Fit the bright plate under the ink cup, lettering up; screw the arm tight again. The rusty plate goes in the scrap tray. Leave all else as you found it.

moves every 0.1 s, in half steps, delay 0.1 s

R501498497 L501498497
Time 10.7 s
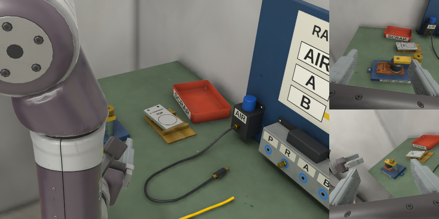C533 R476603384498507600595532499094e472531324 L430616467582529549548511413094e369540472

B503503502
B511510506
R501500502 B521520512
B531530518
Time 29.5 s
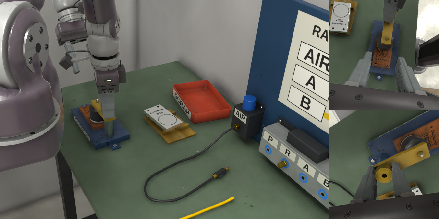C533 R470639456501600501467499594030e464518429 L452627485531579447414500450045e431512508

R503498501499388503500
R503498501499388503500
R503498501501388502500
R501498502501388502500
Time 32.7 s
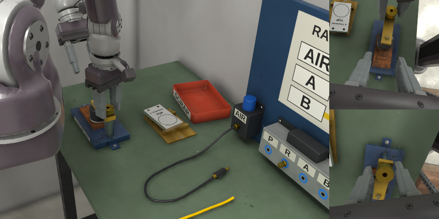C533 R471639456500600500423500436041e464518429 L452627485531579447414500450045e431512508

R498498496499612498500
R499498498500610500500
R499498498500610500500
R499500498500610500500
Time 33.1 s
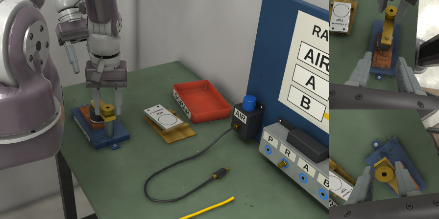C533 R471639456500600500401500513041e464518429 L452627485531579447414500450045e431512508

R498500496500610500500
R500498496500610500500
R499498498499612498500
R499498498499612498500
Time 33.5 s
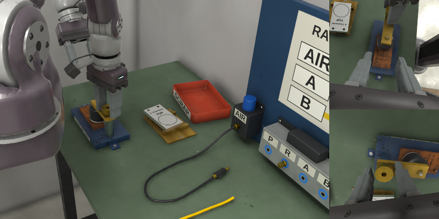C533 R471639456500600500434499575041e465518429 L452627485531579447414500450045e431512508

R499498498500610500500
R499498498502610499500
R498500496502610499500
R498500496500610500500
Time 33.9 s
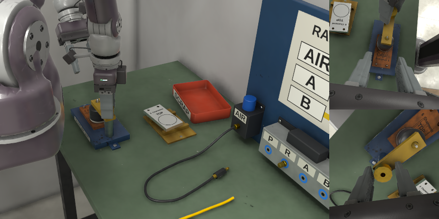C533 R471639456500600501510499599041e464518429 L452627485531579447414500450045e431512508

R501498497500610500500
R501498497500610500500
R498498496500610500500
R499498498499610498500
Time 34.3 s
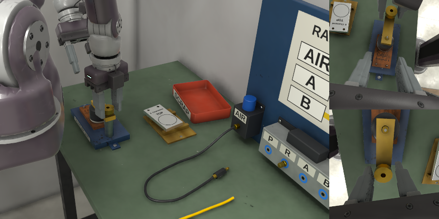C533 R471639456500600501580500560041e464518429 L452627485531579447414500450045e431512508

R499498498499602498500
R499498498500564500500
R499498498500524500500
hold
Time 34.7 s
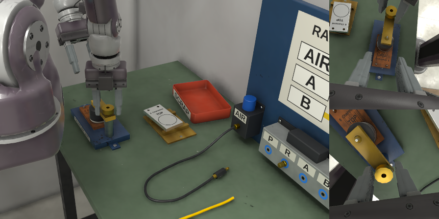C533 R471639456500600500600500505041e464518429 L452627485531579447414500450045e431512508

R499498498502500499460
hold
hold
hold
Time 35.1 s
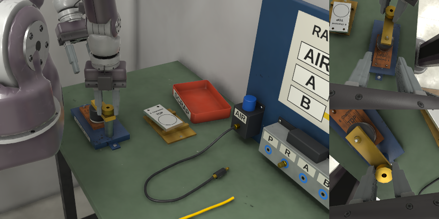C533 R471639456500600500600500505030e464518429 L452627485531579447414500450045e431512508

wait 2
R501498497500454500500
R501498497500408500500
R501498497500388500500
R501498497501388502500
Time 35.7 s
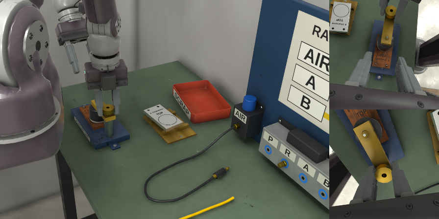C533 R471639456501600500593499536030e464518429 L452627485531579447414500450045e431512508

R502498499501388502500
R502498499501388502500
R502498499501388502500
R502498499501388502500
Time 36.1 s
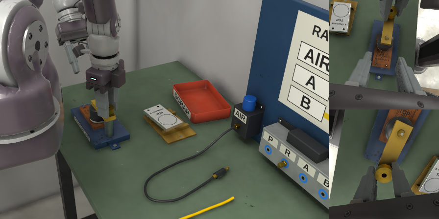C533 R470639456501600501537499593030e464518429 L452627485531579447414500450045e431512508

R502498499501388502500
R502498499501388502500
R502498499501388502500
R502498499499390503500
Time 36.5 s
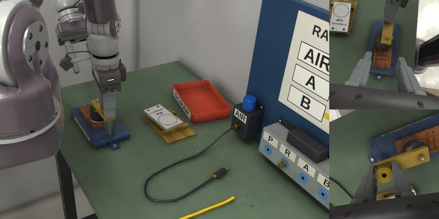C533 R470639456500600501457499590030e464518428 L452627485531579447414500450045e431512508

R502498499499388503500
R500498500501386502500
R500498500501388502500
R500498500501388502500
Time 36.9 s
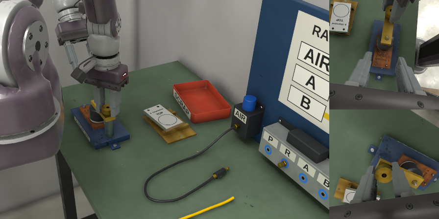C533 R471639456500600500405500530030e464518428 L452627485531579447414500450045e431512508

R500498500501388502500
R500498500501388502500
R500498500499388503500
R500498500499388503500
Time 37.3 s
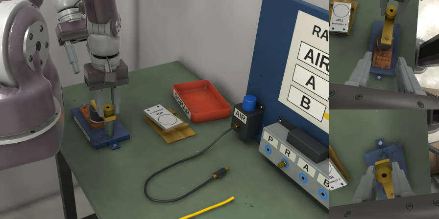C533 R471639456500600500419501442030e464518428 L452627485531579447414500450045e431512508

R500498500499388503500
R500498500498390501500
R500498500498390501500
R500498500498388501500
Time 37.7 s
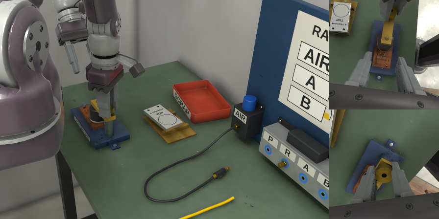C533 R471639456501600501477501403030e464518428 L452627485531579447414500450045e431512508

R499498498498388501500
R499498498498386501500
R499498498498388501500
R499498498498396501510
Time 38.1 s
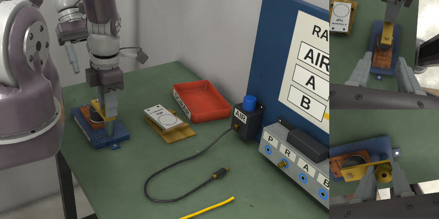C533 R471639456501600501565500424030e464518428 L452627485531579447414500450045e431512508

R499498498500436500500
R499500498500476500500
hold
R500498496498508501500
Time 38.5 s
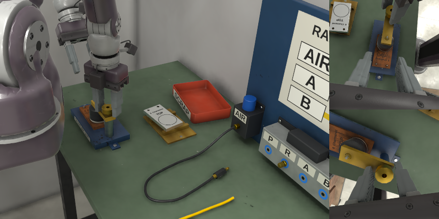C533 R471639456501600501589500455040e464519428 L452627485531579447414500450045e431512508

R500498496500548500500
R499498498500588500500
R499498498500608500500
R499498498499612498500
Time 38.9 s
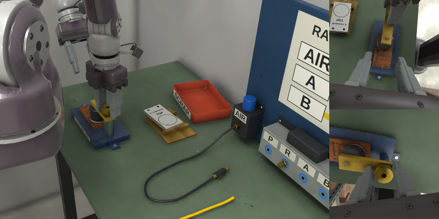C533 R471639456500600500570500428040e464519428 L452627485531579447414500450045e431512508

R498498496499612498500
R498498496500610500500
R498498496500610500500
R499500498500612500500
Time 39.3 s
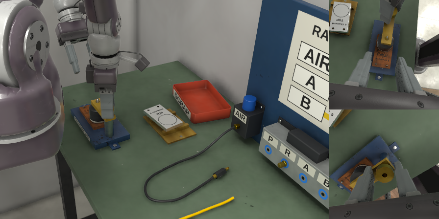C533 R471639456500600500494500400040e464519428 L452627485531579447414500450045e431512508

R499500498500612500500
R501498497500610500500
R499498498500610500500
R498498496500610500500
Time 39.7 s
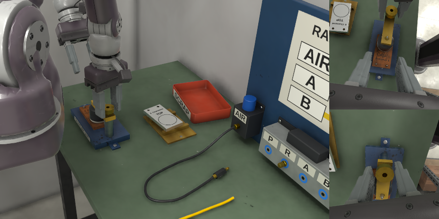C533 R471639456500600500422500437040e464519428 L452627485531579447414500450045e431512508

R498498496500610500500
R499498498500604500500
R499498498500566500500
R499498498500522500500
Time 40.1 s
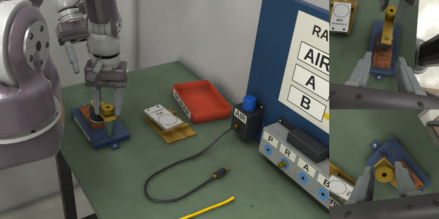C533 R471639456500600501401500513040e464519428 L452627485531579447414500450045e431512508

hold
R499500498500500500460
hold
hold
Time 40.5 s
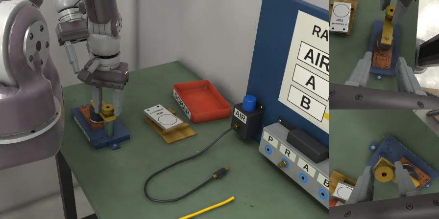C533 R471639456500600501403500523032e464519428 L452627485531579447414500450045e431512508

hold
R501498497500492500500
R501498497500454500500
R501498497500412500500
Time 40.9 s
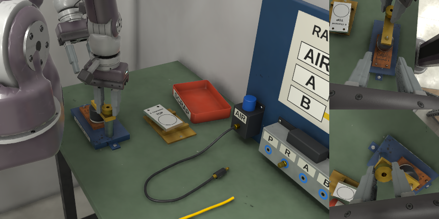C533 R471639456500600501402500521030e464519428 L452627485531579447414500450045e431512508

R501498497500392500500
R501498497500388500500
R501498497500388500500
R501496497500388500500
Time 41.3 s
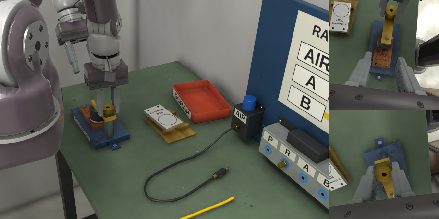C533 R470639456500600500418500443030e464519428 L452627485531579447414500450045e431512508

R501496497500386500500
R503496496501386502500
R504494498501388502500
R502496499500390500500
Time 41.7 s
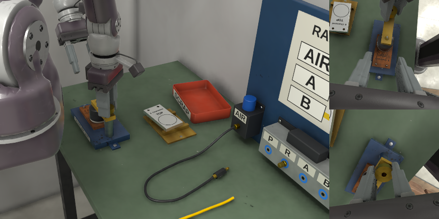C533 R470639456500600500477500403030e464519427 L452627485531579447414500450045e431512508

R502496499502388499500
R502496499502388499500
R502496499502388499500
R503496501502396499500
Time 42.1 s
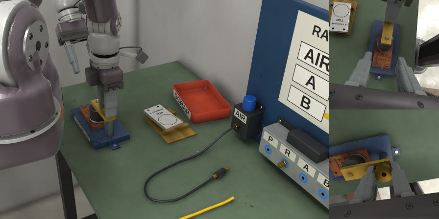C533 R471638456500600500564500423030e464518427 L452627485531579447414500450045e431512508

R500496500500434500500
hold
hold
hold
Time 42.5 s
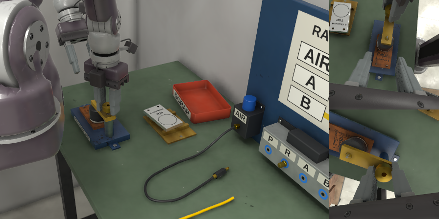C533 R471638456501600500589499454030e464518427 L452627485531579447414500450045e431512508

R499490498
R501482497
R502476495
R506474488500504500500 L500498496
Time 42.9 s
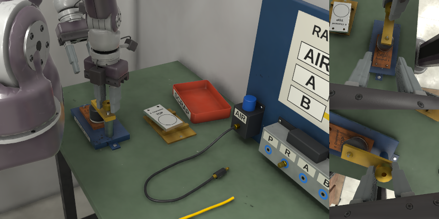C533 R471636456501600500589499454030e464517427 L452627485531579447414500450045e431512508

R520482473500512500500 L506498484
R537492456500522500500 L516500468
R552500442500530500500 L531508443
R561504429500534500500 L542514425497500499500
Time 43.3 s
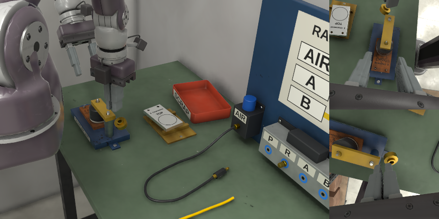C533 R477633450500600500583500444000e467512423 L455628481531579447414500450045e433512507

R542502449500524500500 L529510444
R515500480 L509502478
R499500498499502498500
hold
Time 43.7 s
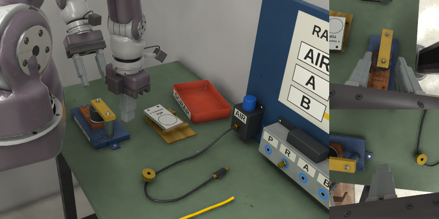C533 R484633442500600500574500433000e474511419 L460630472531578446414500450045e441515503

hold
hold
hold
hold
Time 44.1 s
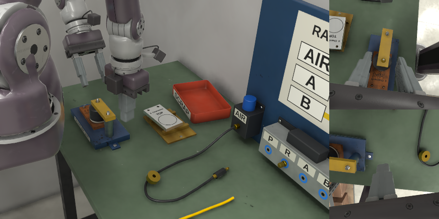C533 R484634442500600500574500433000e474511419 L460630472531578446414500450045e441515503

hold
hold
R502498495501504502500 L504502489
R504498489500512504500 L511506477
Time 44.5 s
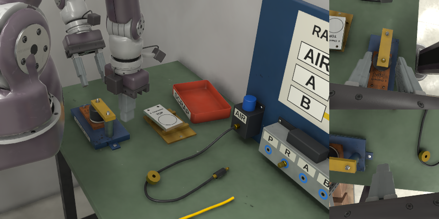C533 R484634442500600500574500433000e474511419 L460630472532578446414500450045e441515503

R509498482499522507500 L520510459
R511498477499530507500 L526512448499500498500
R514500473500534509500 L524512453
R514500473499536512540 L517510465
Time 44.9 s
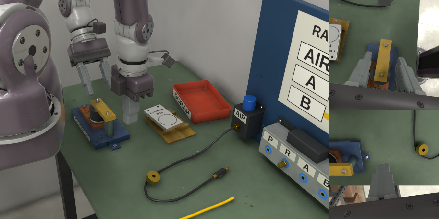C533 R486633438495600500561503421000e477511417 L464632463531578445413500450045e447517499

R515498475499536512540 L508504480
R516498477498536510540 L502500490
R515498475498536510514
R515498475498536510500
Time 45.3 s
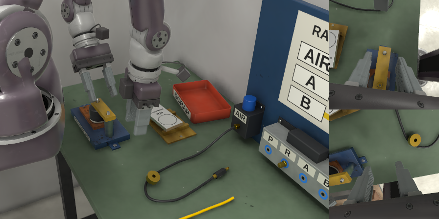C533 R490634433486599502533507406048e484512412 L466634460532577445414500450045e450519496

R515498475499536512500
R517498474499536512500
R517498474498536510500
R515498475498536510500
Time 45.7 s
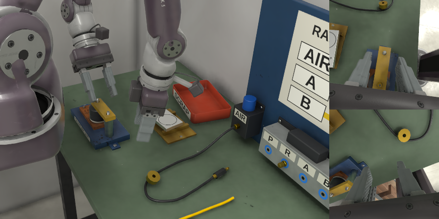C533 R494633427479598506506508400048e490512407 L466634460532577445414500450045e450519496

R515498475499536512500
R516500477499536512500
R516508477498536510500
R516520477498536510500
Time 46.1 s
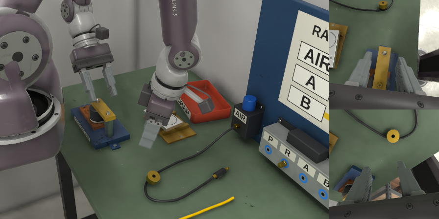C533 R497634423474596511482506402048e495513403 L466633460532577445414500450045e450519496

R517542476498536510500
R516558477498536510500
R514560478500532509500
R511548481501526506500
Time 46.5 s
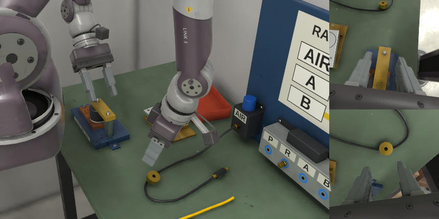C533 R500644419470594518456503410048e502521399 L466633460532577445414500450045e450519496

R507532488499518503500
R504516494498510501500
R501506497500504500500
hold
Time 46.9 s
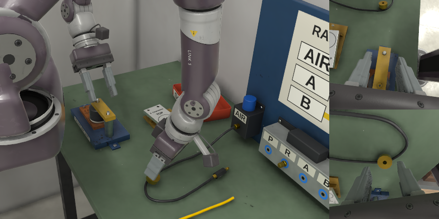C533 R502650416469593521446501416048e506529397 L466633460532577445414500450045e450519496

R499498498
hold
R499498498500500500495
R499502498
R498508496
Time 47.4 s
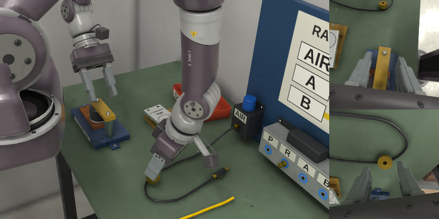C533 R502650416469593521445501416042e506529396 L466633460532577445414500450045e450519496

R495518498
R491528500
R490530502
R491526504
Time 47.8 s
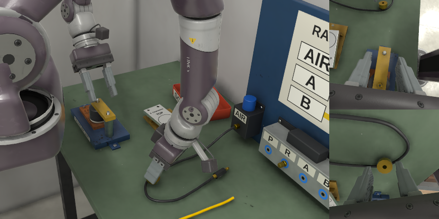C533 R501655416469593521445501416043e507535397 L466633460532577445414500450045e450519496

R490520502
R494512501
R497506499
Re461512479
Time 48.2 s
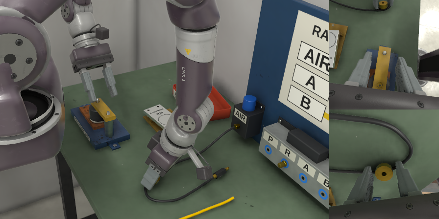C533 R500659417469593521446501416043e506538398 L466633460532577445414500450045e450519496

Re461510479
R499498498500500500460
R497498499500500500460
R497498499500500500462
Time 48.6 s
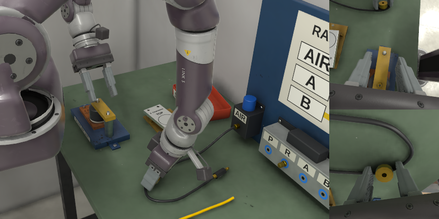C533 R500659417469593521446501416038e506538398 L466633460532577445414500450045e450519496

hold
hold
hold
R499488498
R499478498
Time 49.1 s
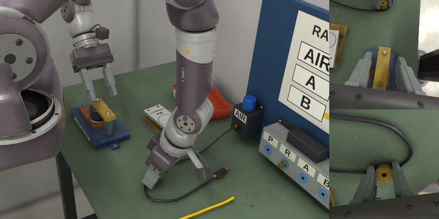C533 R500659417469593521446501416030e506538398 L466634460532577445414500450045e450519496

R500470500501498497500e488476493
R500468500501492497500e480474492
R498472501499484494500e479478499
R500480500498476492500e477482502 Le501500502
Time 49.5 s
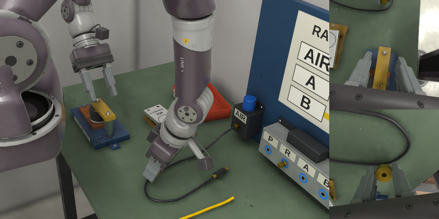C533 R500653418470593520449502414030e503533397 L466634460532577445414500450045e450519496

R501484502499468489500
R501486502500466487500
R501484502499464485500
R501484502499464485500
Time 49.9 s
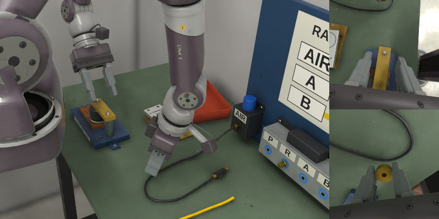C533 R500650418475596513470505405030e499529398 L466633460532577445414500450045e450519496

R502484504498466487500
R504484503498466487500
R504484503500464487500
R503484501500464487500
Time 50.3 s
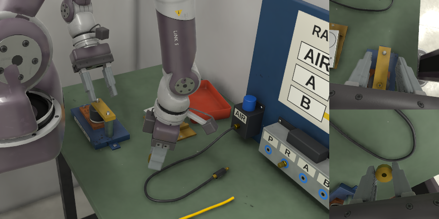C533 R501647419483598506497506400030e495525401 L466634460532577445414500450045e450519496

R501484502499466485500
R502484504499464485500
R502484504498464487500
R504484503498466487500
